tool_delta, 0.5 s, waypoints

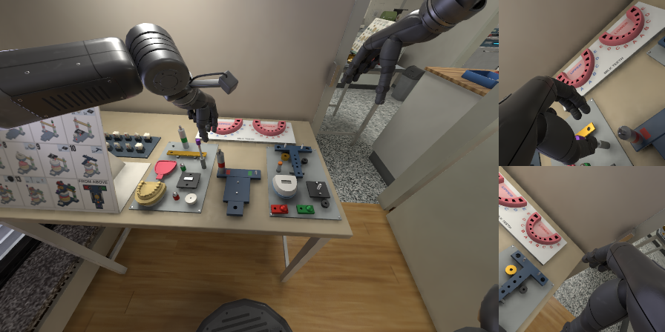R 265 143 396, 0 100 0, -20 0 98, 96, tips 15 -12 123, 21 106 124, 4 106 125, -13 107 122, -28 104 102. L -104 273 387, 0 100 0, -14 0 -99, 32, tips 15 -23 124, 24 -70 126, 6 -70 126, -10 -40 66, -22 -39 59. Base. Camera 1250, 3 72 69, 100 -4 0

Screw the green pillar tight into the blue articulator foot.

R500501500500500500500 L365409512500501462500t500500500i500500500m500500500r500500500l500500500
